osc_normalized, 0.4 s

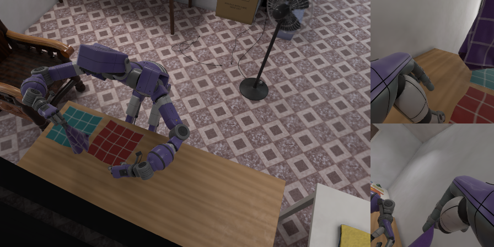R 534 -9 1175, 18 73 -66, 15 64 75, 0, tips 5 52 121, 20 32 117, 6 47 62, -10 43 56. L 541 211 937, -31 -60 -74, -77 61 -17, 25, tips 15 -19 124, 15 -75 126, 7 -43 74, -10 -40 66. Base. Camera 826 741 2184, -47 -22 -86, -44 90 1

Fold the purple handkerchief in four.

[-0.052, -0.006, 0.009, -0.023, 0.001, 0.233, 1.00, 0.000, 0.000, 0.000, 0.000, 0.000, 0.000, 0.000, 0.000, 0.000, 0.000, 0.000, 0.000, -0.087, -0.012, 0.030, -0.190, 0.171, 0.149, 0.48, 0.000, 0.000, 0.000, 0.000, 0.000, 0.000, 0.000, 0.000, 0.000, 0.000, 0.000, 0.000, 0.000, 0.000, 0.000]
